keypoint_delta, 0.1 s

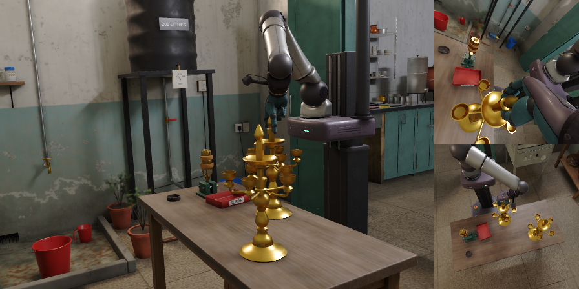R 180 159 1320, -1 100 0, 0 0 100, 19, tips 9 29 124, 25 64 125, 5 63 125, -10 43 56, -22 42 51. Base. Camera 462, -1 15 99, 100 5 0

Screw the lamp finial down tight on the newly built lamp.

R500500500499499514499499487t503505499i499497499m500498499r500499500l500500500 B500500500
